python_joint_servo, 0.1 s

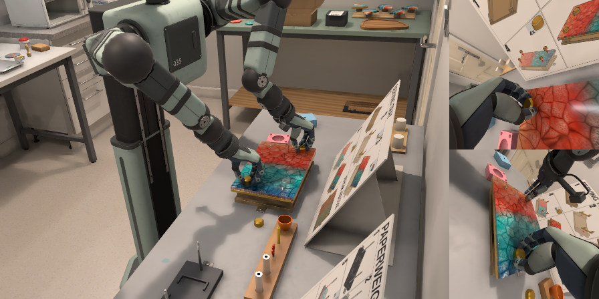R joints 110 35 29 128 3 24 -78, 379 -99 67, -1 0 -100, 59 81 0, 16, tips 11 25 104, 19 53 105, 3 54 105, -10 49 102. L joints 112 -13 37 107 65 2 75, 435 116 67, -2 1 -100, -58 -81 1, 16, tips 15 -25 104, 19 -54 105, 4 -52 105, -10 -48 102. Torso joints 776. Base. Camera 903 -893 700, -52 70 -49, 82 56 -7
right.servo_j([1.926, 0.616, 0.512, 2.238, 0.061, 0.420, -1.370])
right.gripper.move(0.016)
right.move_thumb(0.011, 0.025, 0.104)
right.move_index(0.019, 0.053, 0.105)
right.move_middle(0.003, 0.054, 0.105)
right.move_ring(-0.010, 0.049, 0.102)
left.servo_j([1.949, -0.229, 0.643, 1.866, 1.141, 0.028, 1.315])
left.gripper.move(0.016)
left.move_thumb(0.015, -0.025, 0.104)
left.move_index(0.019, -0.054, 0.105)
left.move_middle(0.004, -0.052, 0.105)
left.move_ring(-0.010, -0.048, 0.102)
torso.move(0.776)
base.move(0.000, 0.000, 0.000)

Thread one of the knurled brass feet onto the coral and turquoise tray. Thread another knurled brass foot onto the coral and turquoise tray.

right.servo_j([1.896, 0.545, 0.573, 2.311, 0.213, 0.718, -0.971])
right.gripper.move(0.001)
right.move_thumb(0.017, 0.044, 0.097)
right.move_index(0.018, 0.041, 0.100)
right.move_middle(0.004, 0.048, 0.102)
right.move_ring(-0.010, 0.050, 0.102)
left.servo_j([1.988, -0.192, 0.602, 2.010, 1.037, 0.278, 1.119])
left.gripper.move(0.001)
left.move_thumb(0.014, -0.044, 0.098)
left.move_index(0.017, -0.041, 0.101)
left.move_middle(0.004, -0.046, 0.102)
left.move_ring(-0.010, -0.049, 0.102)
